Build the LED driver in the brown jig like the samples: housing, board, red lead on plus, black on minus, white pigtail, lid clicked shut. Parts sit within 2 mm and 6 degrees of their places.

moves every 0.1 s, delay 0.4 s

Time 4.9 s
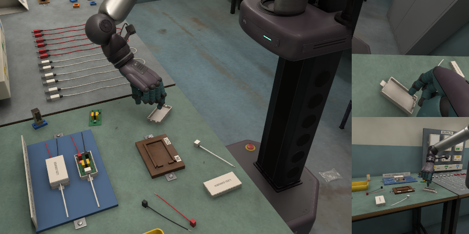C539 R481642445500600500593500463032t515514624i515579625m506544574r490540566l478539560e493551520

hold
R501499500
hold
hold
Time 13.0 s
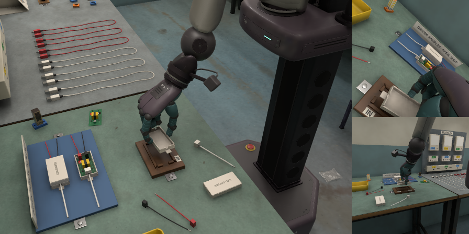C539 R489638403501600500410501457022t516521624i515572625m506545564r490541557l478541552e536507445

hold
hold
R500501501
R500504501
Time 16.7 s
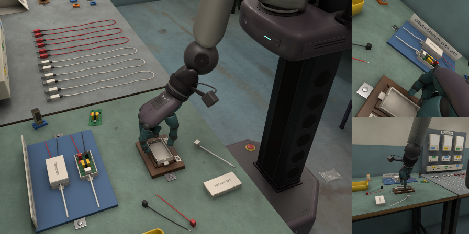C539 R489642403500600500408500460029t515517624i515577626m506544574r490540566l479539560e535510443

R501505501
R500506501
R500505501
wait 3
Rt500503501i500496500
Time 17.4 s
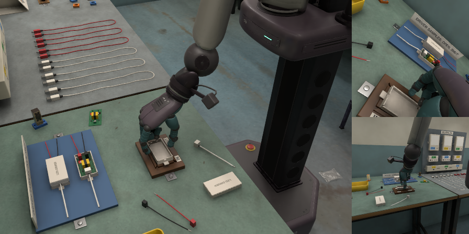C539 R489644403500600500408500460029t515517624i515577626m506544574r490540566l479539560e534511443

Rt500505501i500495500
Rt500505500i500494500
Rt500505500i500494500
Rt500501500i500499500
Rt500505499i500495499m500500499r500500499l500500499
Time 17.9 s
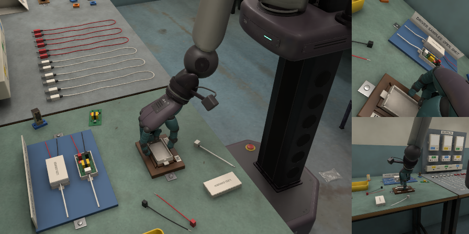C539 R489645403500600500408500460025t515519625i515575626m506544574r490540566l479539560e534511443

Rt500508498i501492498m500500497r500500497l500500497
R500499502
R500499503t500508499i501491499m500500497r500500497l501500497
Rm500500497r500500497l501501498
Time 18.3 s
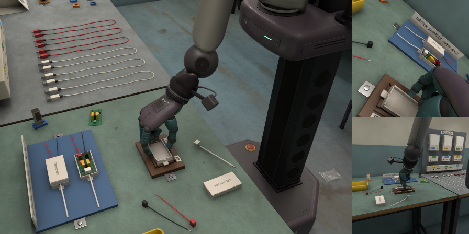C539 R489644403500600500408500460023t515521625i515573626m506544574r490540566l479539560e534511443

R500500503m500500497l501501498
Rm500500497r500500497l500500498
Rm500500497r500500497l500500498
hold
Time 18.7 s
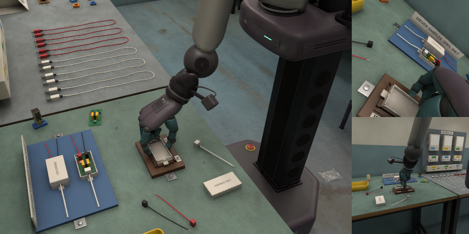C539 R489644403500600500408500460021t515522624i515573626m506544570r491540562l479539556e533511443

Rm500500497r499501498l500501498
hold
Rt500507499i500493499m500501499
Rt500503500i500497500m500500501l500500501
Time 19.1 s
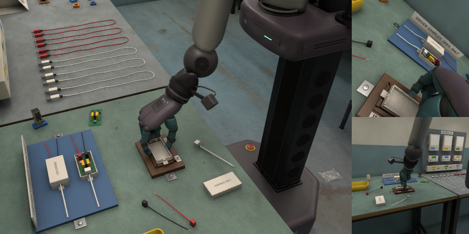C539 R489644403500600500408500460022t515521625i515572626m506544567r491540559l479540554e533511443

Rt500499500i500501500r501499501l500499501
Rt500497500i500503500
Rt500495500i500505500
Rt500495500i500506500m500500503r500500502l500500502
R500500501m500500506r499500504
Rt500499499i500504499m500500506r499500503
Ri500500499m500500505l500500502
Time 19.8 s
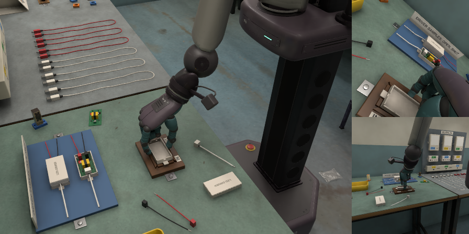C539 R489645403500600500408500460024t515520625i515573626m506544566r491540559l478540553e533511443

R501495501500500501500t500501500i500499500m500500503r500500502
R501490501i500498500l500500502
R501489501r500500502
Rr500500502l500500502
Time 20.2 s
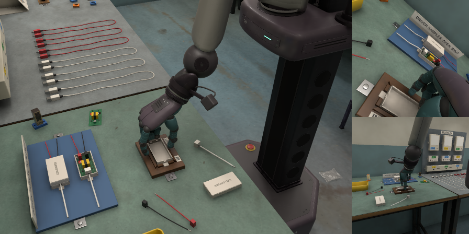C539 R489645403500600500408500460031t515516624i515579625m506544572r490539562l478540555e533511443

hold
R500499501r500501501l501500501
Rr500501501l501499501
Rt500504500i500497500
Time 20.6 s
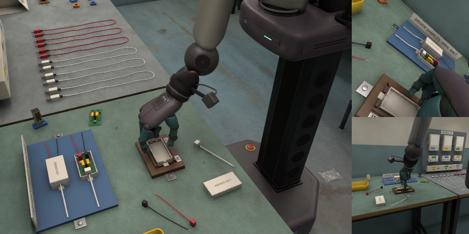C539 R489642403500600500408500460029t515516625i515577625m506543574r490539564l478540557e535509443

R499493502500499500500t500512500i500489500
R497485505500497500500t500506500i500493500
R487479512500489500500t501515497i502486497m500500499r500500498l500500499
R476478521500481499500t500504500i500496500m500500501r499500500l500500501
R466483529500474499500t501516496i502485496m500500499r500500499l500500499
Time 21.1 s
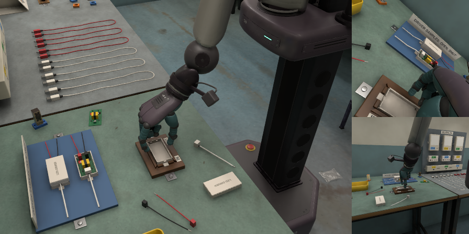C539 R489642403500600500408500460028t515517625i515577625m506543574r490540566l479539559e535509443

R463489532500471499500t499497501i498504502m500500501r500500501l500500501
R463492532499469500500t500508498i500493498m500500499r500500499l500500499
R461494532499468500500t499493502i498507502m500500501r500500501l500500501
R459495534499466500500
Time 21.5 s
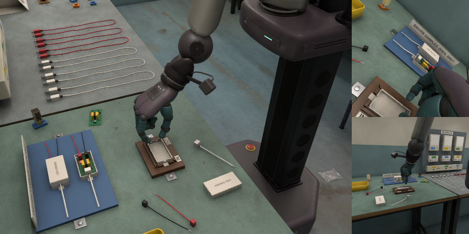C539 R485636406500600501413500451009t516530623i517564624m506543573r490540565l479539559e532505451

R455497537499465500500
R450499541499461500500
R444502546499457500500
R445506546499457500500
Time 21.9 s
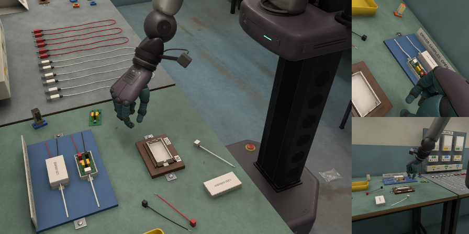C539 R471633418500600501440501420005t515533623i516562624m506543574r490540566l478539559e510510487

R451512542499462500500
R467517530499473499500
R482520517499484499500
R494515507
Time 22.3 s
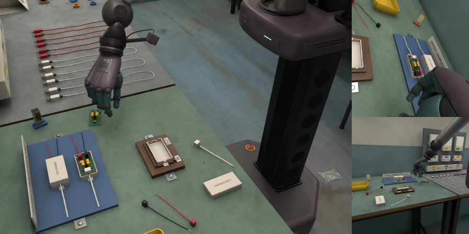C539 R453634432500600502483501401011t515529624i515565625m506543574r490540566l478539560e498531515

R499508501500497500500
hold
hold
hold
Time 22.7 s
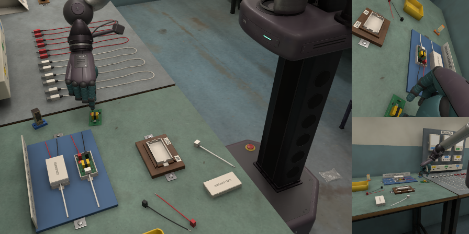C539 R442639442500600500513500401011t515529624i515565625m506543574r490540566l478539560e494545519

hold
hold
hold
R502499499
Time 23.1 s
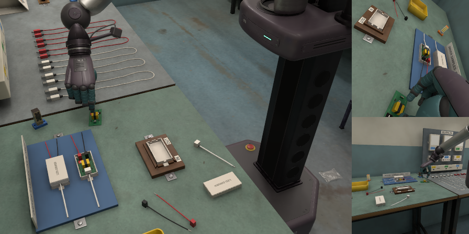C539 R442641442500600500515500401011t515529624i515565625m506543574r490540566l478539560e493547518

hold
hold
R501499500
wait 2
R501507500
R501514499
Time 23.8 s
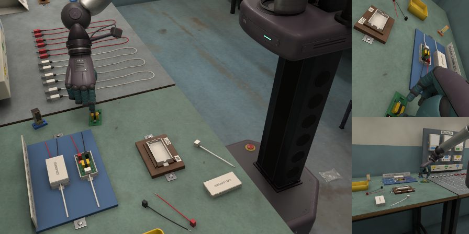C539 R442641441500600500515500401011t515529624i515565625m506543574r490540566l478539560e494547518

R501519499
R501517499
hold
R501504501
R501501501
hold
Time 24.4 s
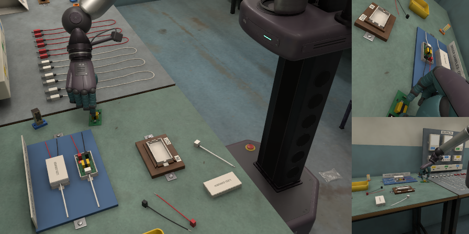C539 R442645441500600500515500401011t515529624i515565625m506543574r490540566l478539560e493550517

hold
Rt500506500i500496500
hold
Rt500506500i500496500
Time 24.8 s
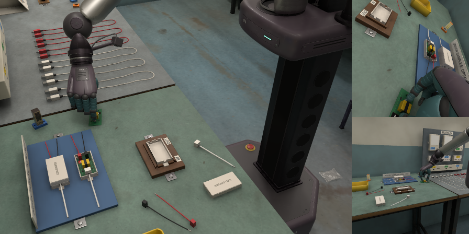C539 R442647441500600500515500401011t515529624i515565625m506543574r490540566l478539560e492551517

Ri501495500
Rt500504499i500496499m500500499r500500499l501500499
Rt501507498i501493498m500500497r500500497l501500497
R501499500
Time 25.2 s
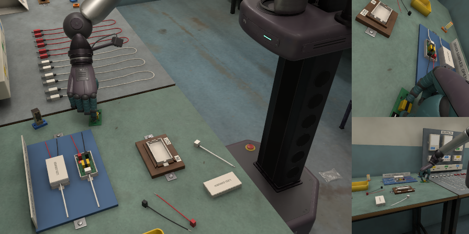C539 R442647441500600500515500401005t515533625i515563626m506543574r490540566l478539560e492551517

R501498500t500509498i501492498m500500497r500500497
R501495500m500500497r500500497l501500497
R502487500m500500497
R504479498t501508498m500500497r500500497
R512471491500499501500m500500497r500500497l500501498
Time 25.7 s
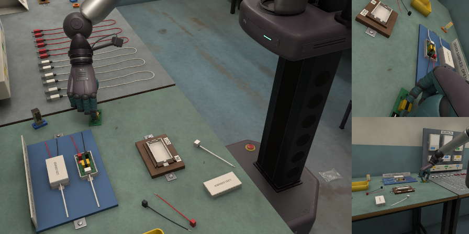C539 R442647441500600500515500401004t515534625i515561625m507544572r490540563l479539557e492551517

R524468481500497500500
R540471468500494500500m500500497r500501498
R552478457500493500500l500501499
R561486450500492500500
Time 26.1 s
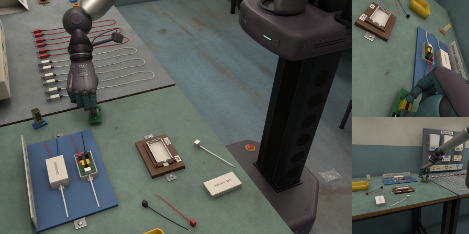C539 R443642440500600500515500401004t515534625i515562626m507544568r490540560l479539554e493547517

R564492448500491500500
R566497448499491500500m500501499r499501499
R564502449499491500500
R558507454499492500500
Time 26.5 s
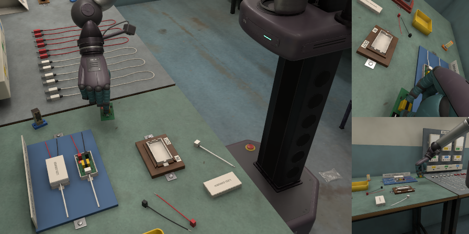C539 R458633427500600500523501403004t515534625i515562626m507544565r490541558l479541553e495537513

R549512461500494499500
R533517474500496500500
R519519486
R508514495500499500500
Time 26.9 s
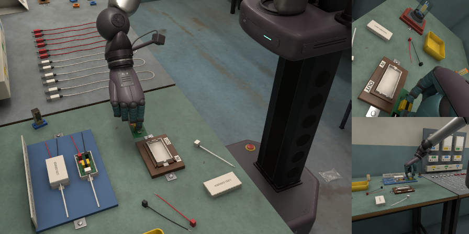C539 R480634409499600500533500406004t515534625i515562626m507545564r490541558l478541553e495532502

R503507500
hold
hold
hold
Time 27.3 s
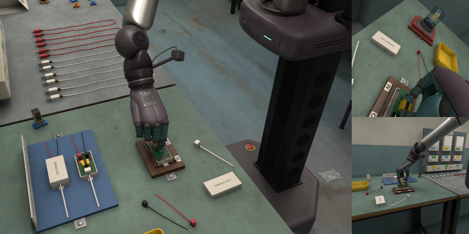C539 R489639402500600500536500407004t515534625i515562626m507545564r490541558l478541553e495534495

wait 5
R501499503500498505500
R502499504500496510500
R502500503500496511500
R502501502501498508500
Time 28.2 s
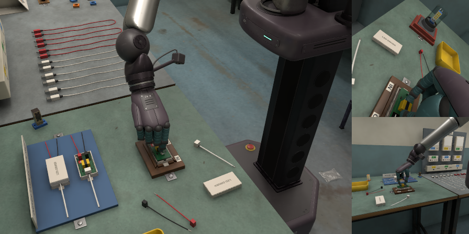C539 R489640402500600500537500407004t515534625i515562626m507545564r490541558l478541553e494535494

R503502501
R505501500
R505501499500500501500
R503502499
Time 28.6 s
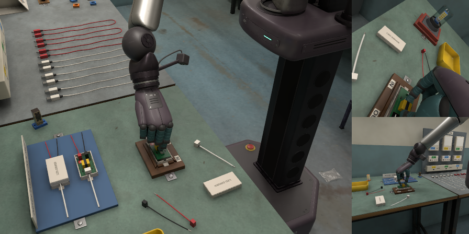C539 R489641403490599501540505408004t515534625i515562626m507545564r490541558l478541553e496531493

R500504500499500498500
R498505501498500494500
R496505502497500490500
R496504503497500489500
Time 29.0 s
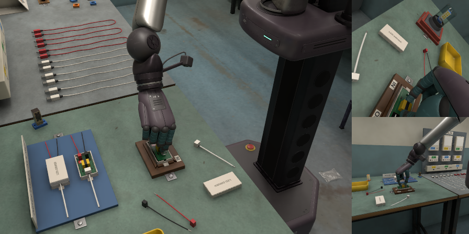C539 R490641402488599501540506408004t515534625i515562626m507545564r490541558l478541553e496530491

R496503503498501492500
hold
hold
hold
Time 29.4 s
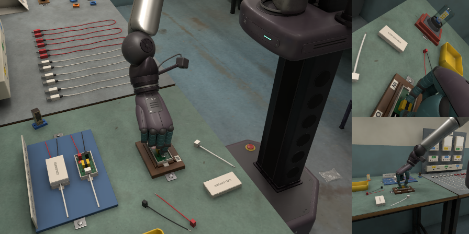C539 R489643402497600499540500408004t515534625i515562626m507545564r490541558l478541553e493538495

Rt501504499i501496499
Rt500501500i500499500
Rt500498500i500502500
Rt500496500i500504500
Rt500496500i500504500
hold
Rt500498500i499499500m500498503r500500502l500500502
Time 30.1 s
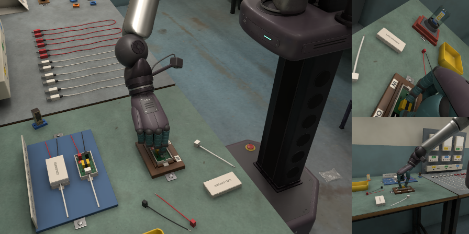C539 R489644403501600498539498408006t515533625i515563626m507545564r490541558l478541553e493540496

Rm500500504
R501497500i500498499m500501505r500499506l501497503
R501494500502500501500m499500504l501498504
R501489500m499500503r500499505
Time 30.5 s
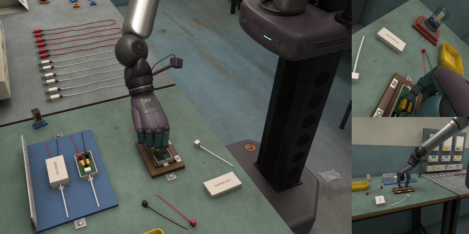C539 R489644403501600498539498408011t515530625i515567626m507545564r490541558l478541553e492540496

R502484499r500500502
R505480492501498500500t500500499m500500502r500500502l500500502
R509478480500496500500m500500502
R515479464500492500500m500500502
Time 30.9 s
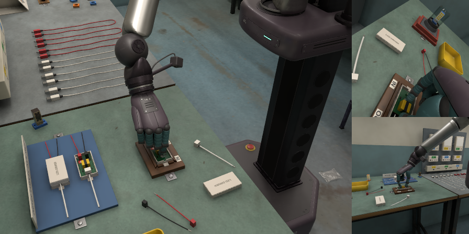C539 R489642403500600499539500408010t515529625i515564625m506544570r490540564l479539557e493538495

R520484450500490500500m500500502
R524489440500488500500
R526494436500488500500m500500502
R527499435500487500500
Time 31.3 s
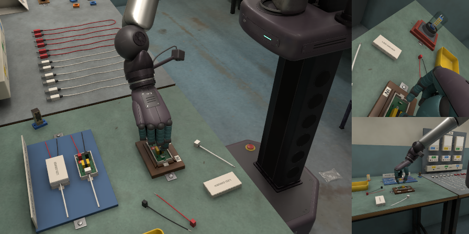C539 R491636397500600500543500410010t515529624i515565625m506544572r490540566l478539559e495534491

R527502435500487500500
R525507439499488500500
R522512447499490500500
R516517462499492500500
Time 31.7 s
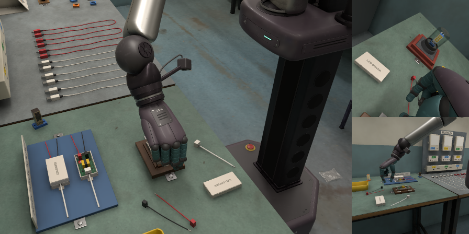C539 R498633378500600500554500416010t515529624i515565625m506544574r490540566l478539559e496537477

R510519479
R504516492
hold
hold
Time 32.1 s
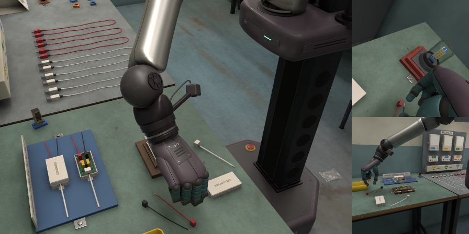C539 R507637356500600500566500425010t515529624i515565625m506544574r490540566l478539559e502549453

hold
R501499501
hold
R501503501
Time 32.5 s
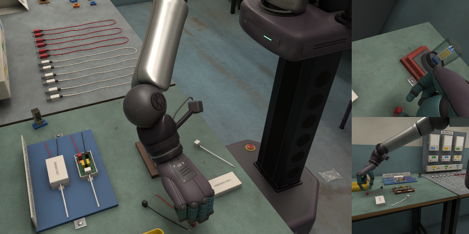C539 R508641353500600500567500426010t515529624i515565625m506544574r490540566l478539559e502553450

R501510501
R501516501500499501500
R501518501
R501514501
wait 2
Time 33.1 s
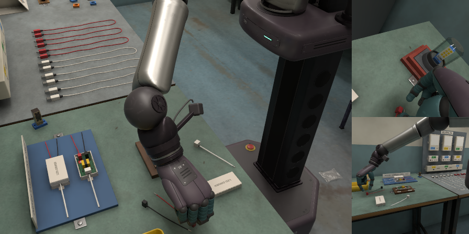C539 R508643353500600500567500426010t515529624i515565625m506544574r490540566l478539559e502554450

hold
hold
Rt500504500i500496500
hold
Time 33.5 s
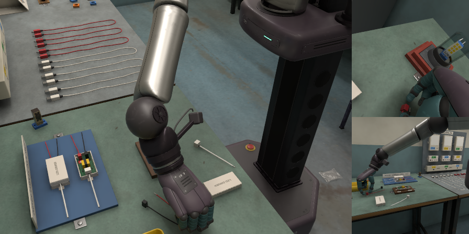C539 R508648353500600500568500427010t515529624i515565625m506544574r490540566l478539559e503557449

hold
Rt500503500i500496500
Rt500503500i500496500
Rt500503500
Rt500503500i501496500
Rt500504500i500499500
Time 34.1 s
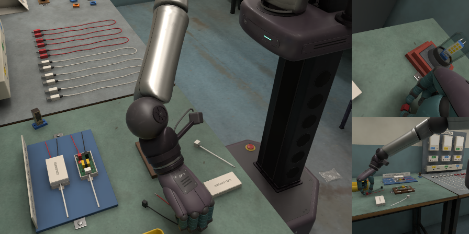C539 R508648353500600500568500427005t515533624i515561625m506544574r490540566l478539559e503557449

Rt500502499i500497499m500500499
Rt500505499i500495499m500500497r500501498l501501498
Rr500500497
R500497501i501495499m500500497l501500497
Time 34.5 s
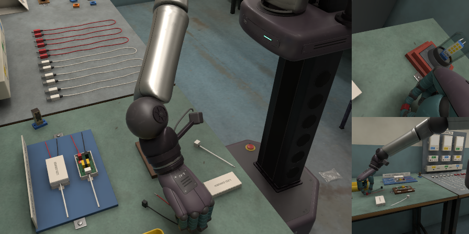C539 R508648353500600500568500427001t515535624i516558626m506544574r490540566l478539559e503557449

R500492501m500500497r500500497l500500498
R500483501t501505498i501494498m500500497
R500471503r500501498l500501499
R498459507500501500500
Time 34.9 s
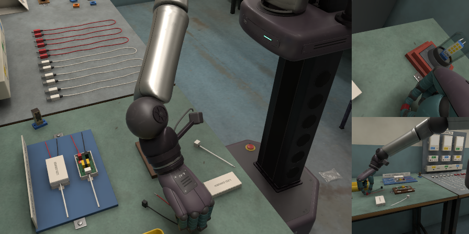C539 R508648353500600500568500427000t515535624i516557626m506544572r490540564l479540558e503557449

R493452519500504500500
R485450536500507500500
R477456554500511499500
R472467566500513499500
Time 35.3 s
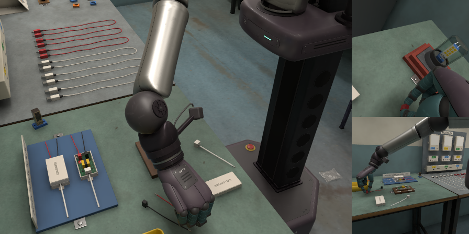C539 R508641353500600500568500427000t515535624i516556626m506544569r490541561l479540556e502551451

R470481573500515499500e490468570
R469492575500515500500
R469502576500515500500
R469512575500515500500
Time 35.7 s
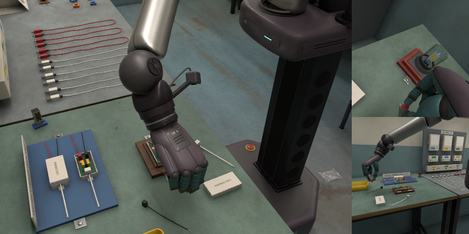C539 R502626366500600500561500421000t515535624i516556626m506544569r490541561l479540555e499535468

R473524565500513500500
R480536549500510500500
R488539530501506500500
R495535515
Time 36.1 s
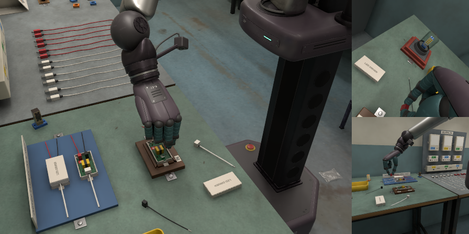C539 R492623391500600500546500411000t515535624i516556626m506544569r490541561l479540555e498528491

R498524506
R500513501
hold
hold
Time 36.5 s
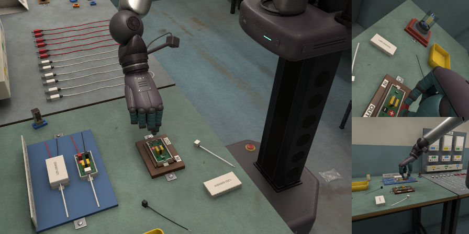C539 R485635408500600500535500406000t515535624i516556626m506544569r490541561l479540555e495533500

R501499501
hold
R501500501
R501503501
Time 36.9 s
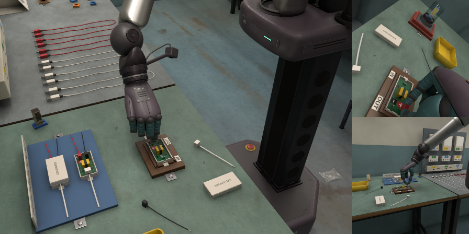C539 R484640408500600500535500406000t515535624i516556626m506544569r490541561l479540555e494535500

R501505501
R501506501
R501506501
R501505500
hold
